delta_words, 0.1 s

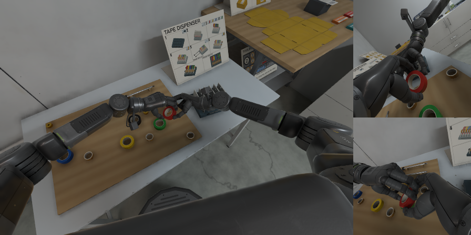R -18 569 407, -77 53 -36, -39 6 92, 54, tips 15 13 124, 23 82 125, 6 82 125, -10 40 61, -21 40 55. L -30 567 404, 50 85 16, -77 52 -36, 56, tips 16 -3 124, 24 -75 125, 6 -75 125, -10 -43 56, -22 -42 51. Base. Head -13 56. Camera 679, 0 84 55, 100 0 0

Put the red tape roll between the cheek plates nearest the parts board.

R right 0 tipaway 0 close 15t501516498i499490499m500491498r500500499l500499499 L left 1 up 1 open 1t500501500i500499500m500499500r500500500l500500500 B500500500 E500500
